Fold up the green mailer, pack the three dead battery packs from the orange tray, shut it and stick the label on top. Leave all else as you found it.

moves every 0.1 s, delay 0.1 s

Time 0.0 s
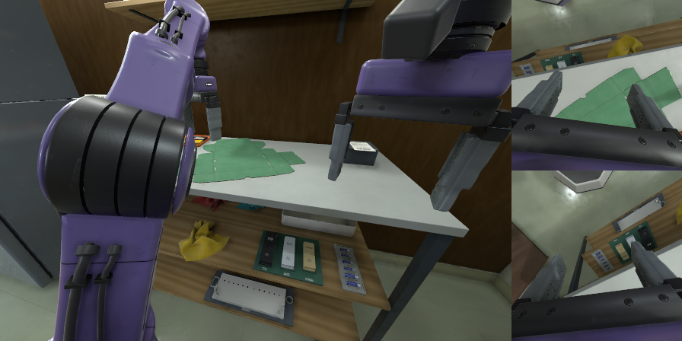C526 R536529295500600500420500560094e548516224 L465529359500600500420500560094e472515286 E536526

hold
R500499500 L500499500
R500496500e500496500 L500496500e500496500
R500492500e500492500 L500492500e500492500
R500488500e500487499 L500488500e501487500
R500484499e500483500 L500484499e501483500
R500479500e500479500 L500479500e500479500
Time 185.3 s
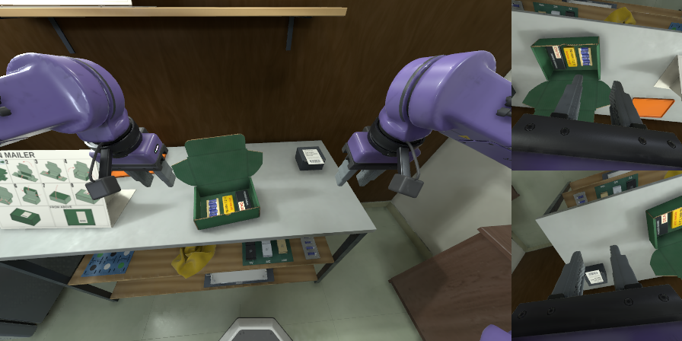C544 R552573317500597524400500501039e621550262 L445573317500597525400500501040e381534255 E500544

B500500546
B500500540
B500500535
R501500500 B500500530
L501500500 B500500524
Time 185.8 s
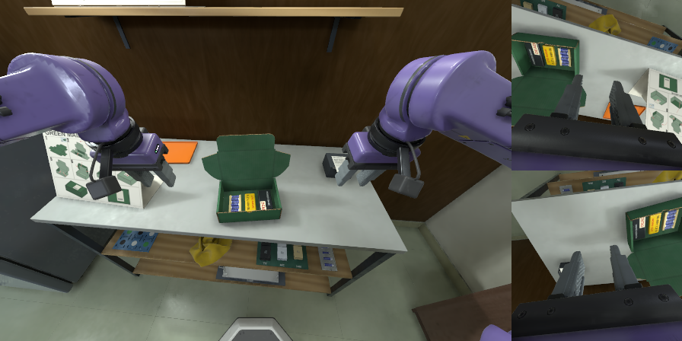C544 R552573317500597524400500501039e620550265 L445573317500597525400500501040e380534252 E500544

B500500518
R501500499 L501500501 B500500513
B500500507
hold
hold
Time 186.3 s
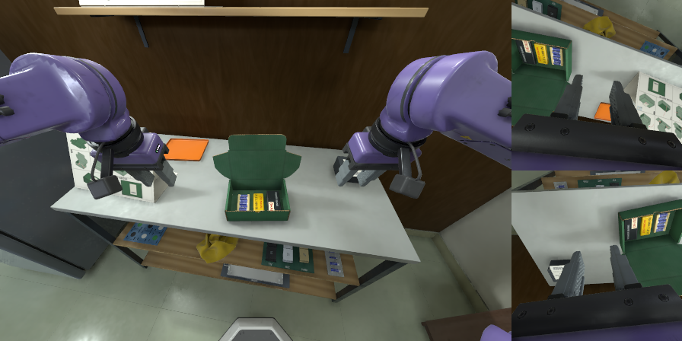C544 R552573317500597524400500501039e620550265 L445573318500597525400500501040e380534252 E500544

R499501506500496500500 L502502506500504500500e500503508
R497503512499492499500 L504504513499508501500e502503514
R494506521499487499500 L506507522499513501500
R493508527498483499500 L508509529498516501500
R492509530498481499500 L509510533498519501500
R493509531498479499500 L510511534498521501500
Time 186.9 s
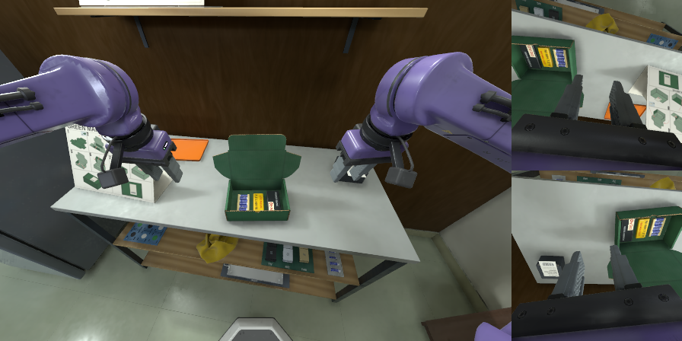C544 R551575324497598522401501484039e618551271 L447575326503597522401499517040e383535261 E500544

R493510531499479499500 L510511533499521501500
R492510531499478499500e488512522 L509511533499521501500e511507528
R492511531499479499500e487513523 L508511532499521501500e512509528
R493511531499478499500e486513523 L508511532498522501500e513509528
R493512531499479499500 L508511531498522501500e514509526
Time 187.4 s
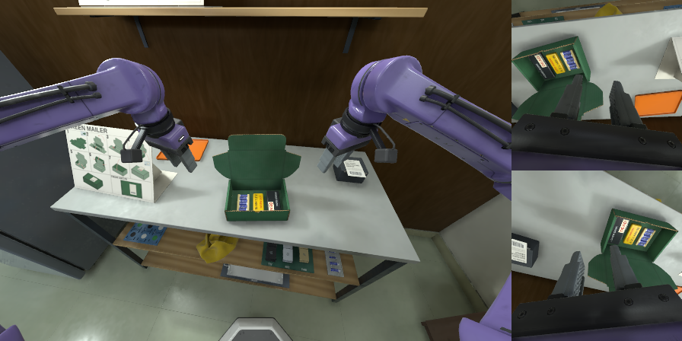C544 R547579337493598518411502455039e613555279 L451580339507598518411498545040e387536271 E500544

R494512530499479499500 L508511530499522501500e515509526
R495512530499479499500 L508511529499521501500e516510525
R495511530499478498500 L508511528499521501500e517510525
R496512530499478498500 L507512528498521501500e518511524
R496513530498479498500 L506511528499521501500e519512524
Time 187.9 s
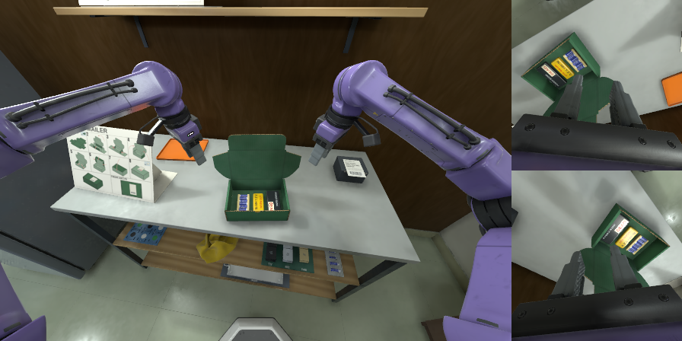C544 R545585352490599511433502425039e604561291 L455586354510599511433499575040e396541285 E500544

R496513530498479499500 L506512528499521501500
R496513530499479499500 L506512527499521501500
R496513529499479499500 L505513526498522502500
R496513529499479499500 L504513526499522502500
R495513528499479498500 L504513526499521502500
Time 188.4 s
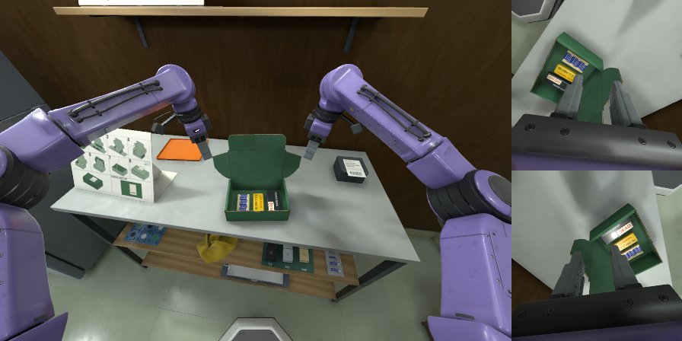C544 R543590364489599505459500409039e595564297 L458590365511599505459500591040e405546293 E500544

R495514527499479498500e465508517 L503513526499521501500
R494513525499479498500e464510513 L503513524498520501500
R495513523499481499500 L502513522499518501500
R496510518500485499500 L502510518499515501500
R497507513500489499500 L501507513500511501500
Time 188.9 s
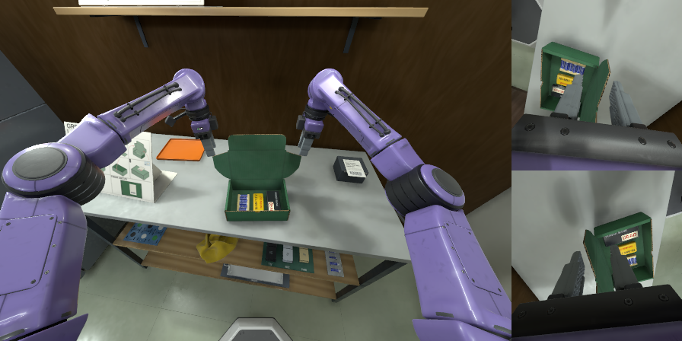C544 R541596376490600498490497401039e579567304 L459596376510600498490503599040e418553302 E500544

L500503507
L500501502
R500499500
L500500499500501500500
hold
